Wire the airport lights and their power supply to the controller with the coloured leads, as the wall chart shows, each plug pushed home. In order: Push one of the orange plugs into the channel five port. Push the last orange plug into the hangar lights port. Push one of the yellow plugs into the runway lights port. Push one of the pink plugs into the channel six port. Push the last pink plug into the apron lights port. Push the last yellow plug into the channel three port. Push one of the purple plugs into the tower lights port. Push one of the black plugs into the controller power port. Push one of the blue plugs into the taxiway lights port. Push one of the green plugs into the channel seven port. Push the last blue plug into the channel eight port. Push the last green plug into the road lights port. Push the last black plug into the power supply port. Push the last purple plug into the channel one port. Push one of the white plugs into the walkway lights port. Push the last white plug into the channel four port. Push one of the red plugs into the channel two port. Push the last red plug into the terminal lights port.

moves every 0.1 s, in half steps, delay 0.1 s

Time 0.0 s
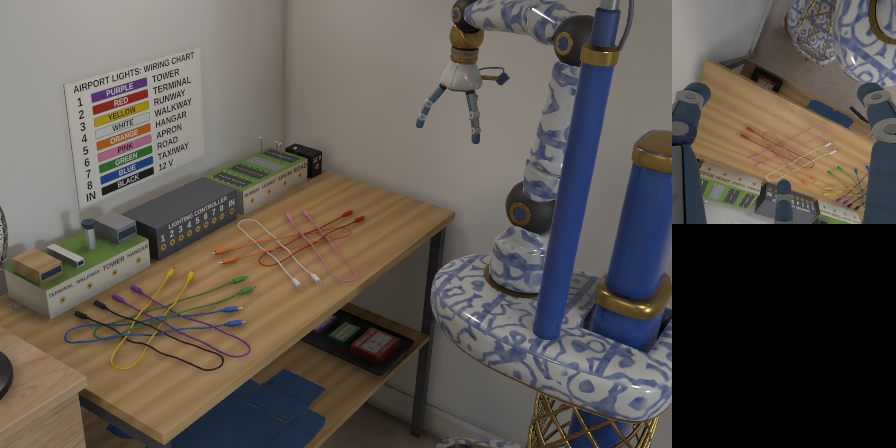C527 R576654676500600501440501420142t500418647i571541647m429541647e615586604

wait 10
R500498500t500506500i495497500m505497500
R500496500t500512500i490494500m510494500
Ri490494500m510494500
Rt500509499i491495499m509495499
Rt500506500i491495500m509495500
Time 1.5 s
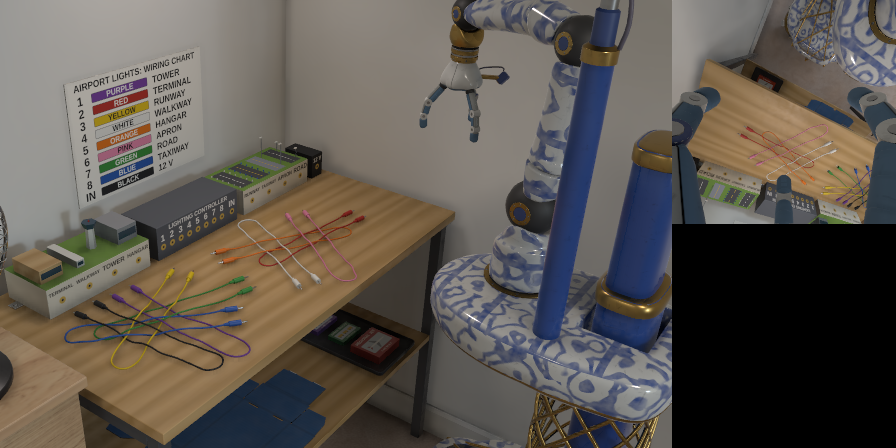C527 R576653676500600501440501420127t500429647i562536647m438536647e615586604

Rt500505500i490495500m510495500
Rt500506500i490494500m510494500
Rt500507500i490494500m510494500
Rt500508500i490494500m510494500
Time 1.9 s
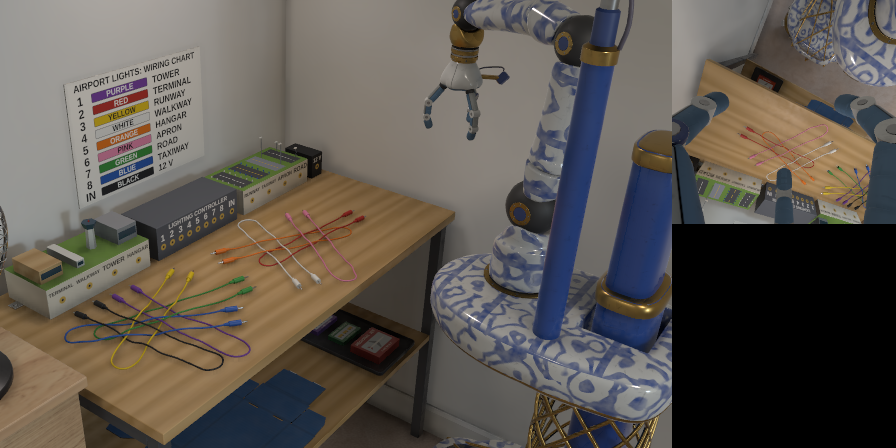C527 R576653676500600501440501420106t500436647i551530647m449530647e615586604

Rt500508500i490494500m510494500 B501501500
Rt500508500i490494496m510494496 B506508501
Rt500508500i490494492m510494492 B514519503
Rt500509500i490494488m510494488 B523531506
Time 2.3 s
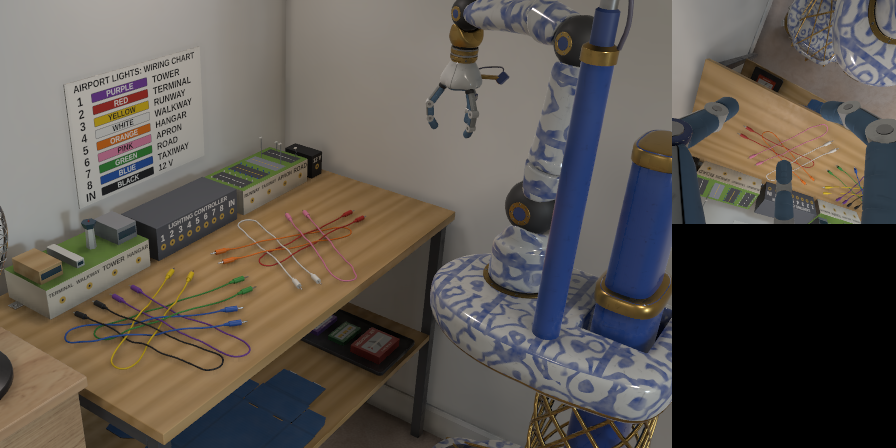C527 R575653676500600501440501420081t500445647i539523646m461523646e613586604

Rt500509498i490494489m510494489 B530540508
Rt500512493i490494493m510494493 B534545508
Rt500512490i490495497m510495497 B534546508
Rt500513488i491495499m509495499 B531542507
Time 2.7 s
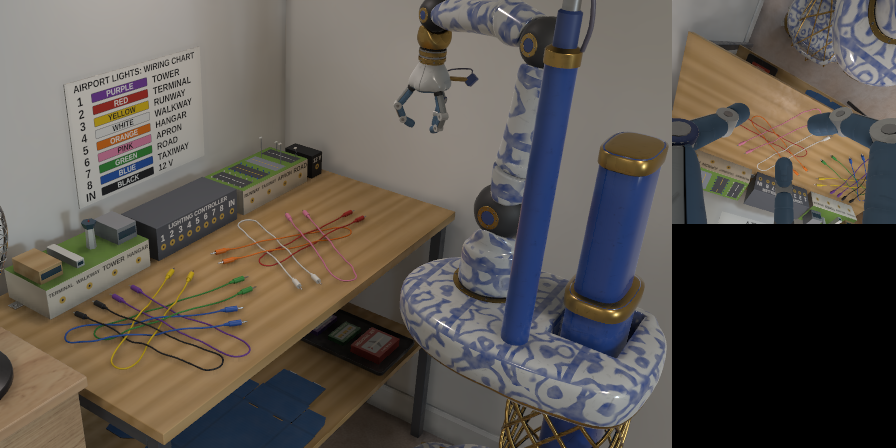C527 R555653669500600501442501419053t500457644i527515634m473515634e595586598

Rt500511492i495497500m505497500 B525534506
Rt500508496i495497500m505497500 B517522504
Rt500506499i496498500m504498500
Rt500505500
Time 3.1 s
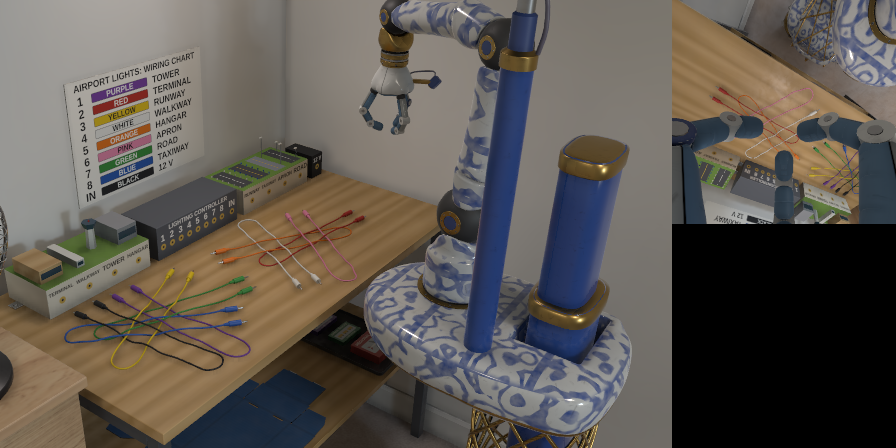C527 R536653663501600501443501418031t500472633i518511633m482511633e578586593

Rt500505500
Rt500507500
hold
Rt500501499i498498499m502498499
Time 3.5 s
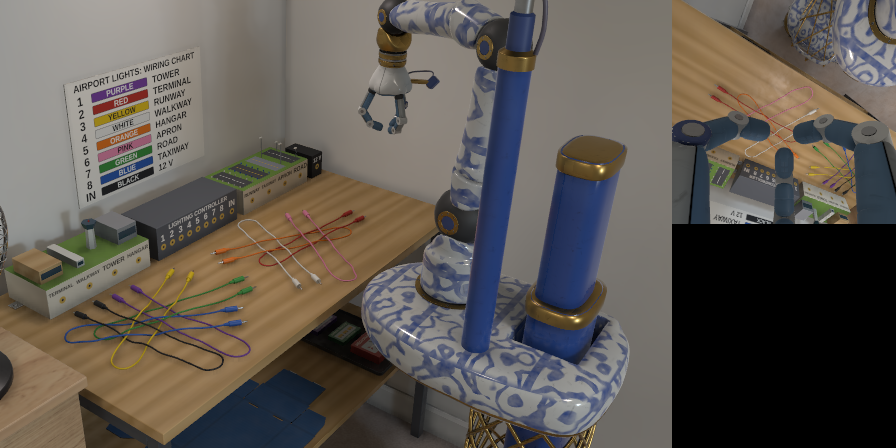C527 R536653663500600501443501418023t500478633i515509633m485509633e578586593

Rt500504496i493495495m507495495
Rt500501500i500499500m500499500
Ri502501501m498501501
Rt500500502
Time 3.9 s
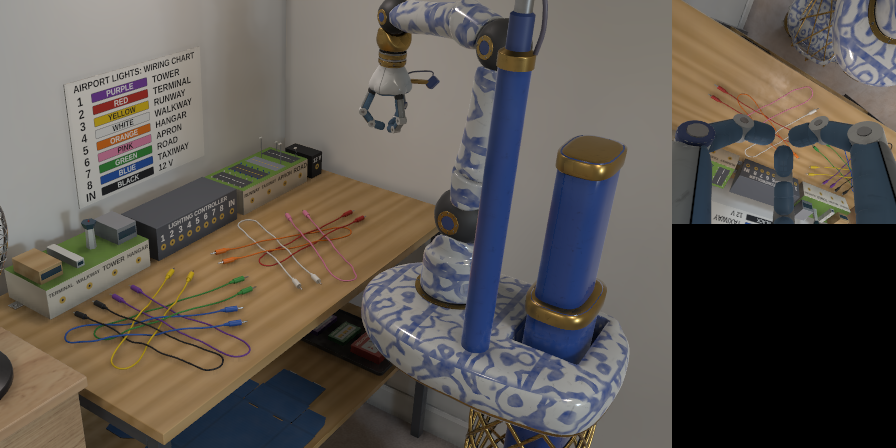C527 R536653663500600501443501418013t500483631i511506630m489506630e578586593

hold
R500504500
R500516500e500516500
R500530500e500534500
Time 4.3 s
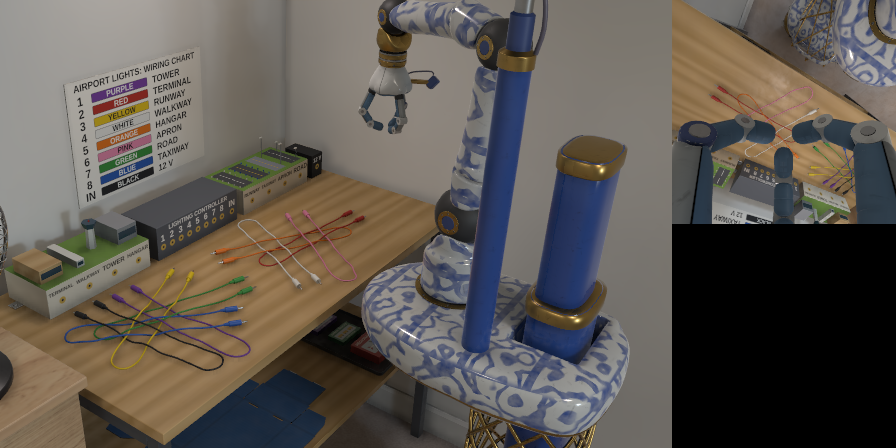C527 R536654663500600501443501418019t500483633i515508632m485508632e578586593

R500544500e500546500
R500554500e500546500
R500554500e500544500
R500548500e500542500
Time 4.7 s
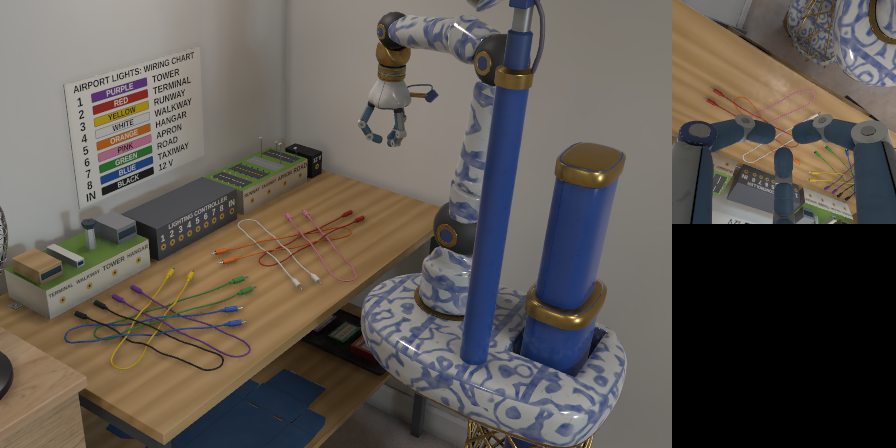C527 R536662663500600501443501418019t500483633i515508632m485508632e578594593

R500542500e500542500
R500540500e500542500
R500540500e500542500
R500540500e500542500
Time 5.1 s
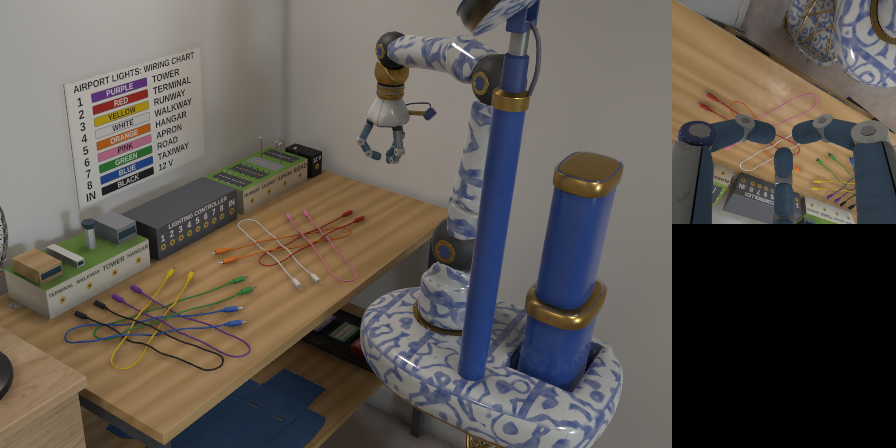C527 R536672663500600501443501418019t500483633i515508632m485508632e578603593

R500540500e500542500
R500536500e500542500
R500526500e500540500
R500512500e500524500
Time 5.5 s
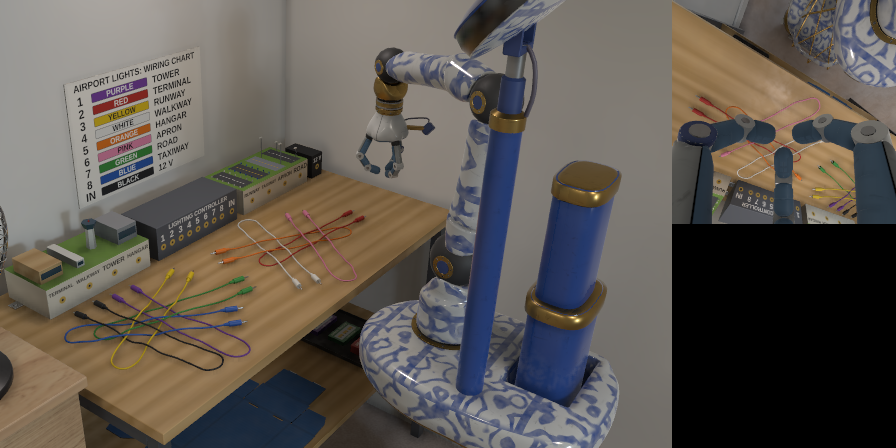C527 R536680663500600501443501418019t500483633i515508632m485508632e578612593

hold
hold
hold
hold
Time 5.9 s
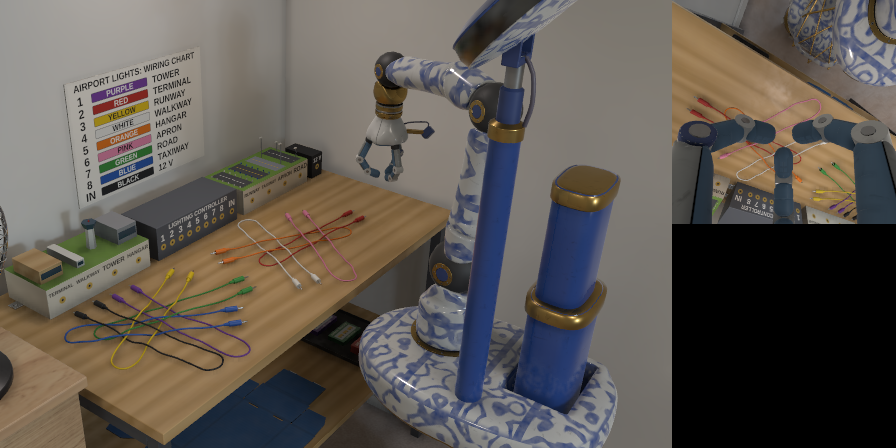C527 R536682663500600501443501418019t500483633i515508632m485508632e578615593

E498500
E484504
E462509
E445513
E447512
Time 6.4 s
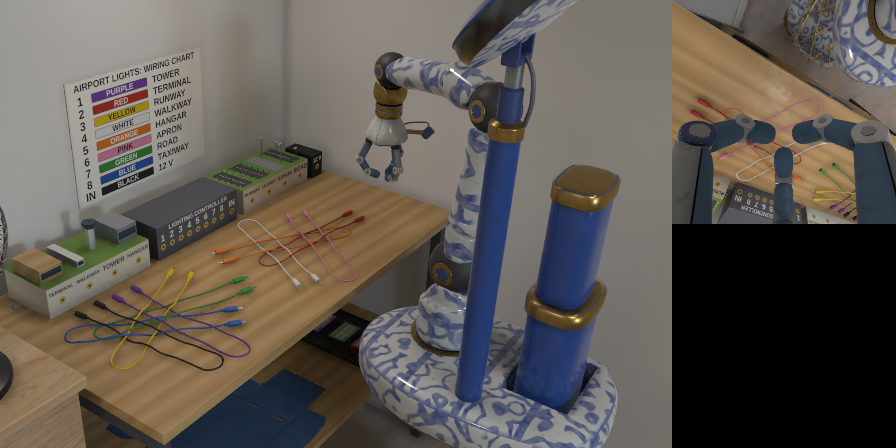C527 R536682663500600501443501418019t500483633i515508632m485508632e578615593

hold
hold
hold
hold
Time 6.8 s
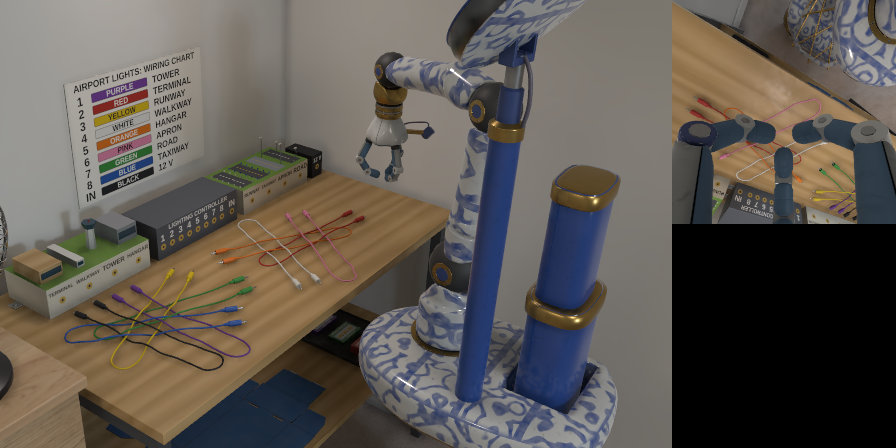C527 R536682663500600501443501418019t500483633i515508632m485508632e578615593

hold
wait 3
R496500501500504500500
R487502504500512500500
R479504507501522501500
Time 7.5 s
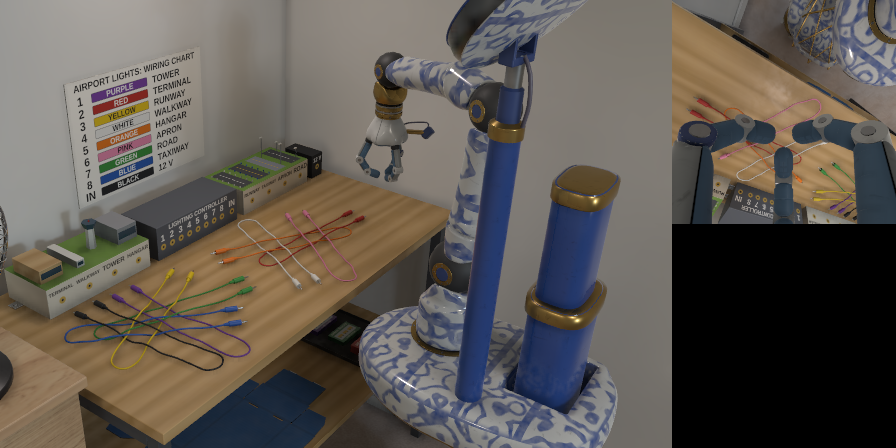C527 R536682663500600501443501418019t500483633i515508632m485508632e577615593

R469506509500532503500
R461508512500540503500
R449510515500548503500
R441514515500556506500
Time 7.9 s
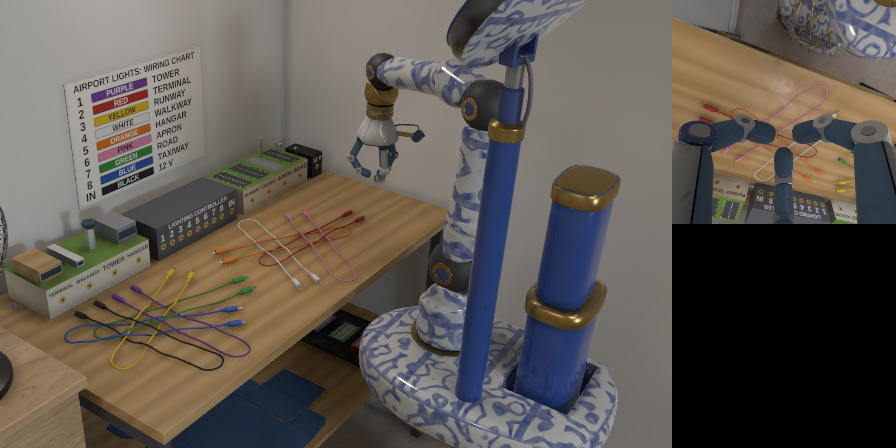C527 R530683665499600501426500432019t500483633i515508632m485508632e574615596

R434516514499564507500
R427520512496570507500
R421522512496576507500
R417526511494580509500
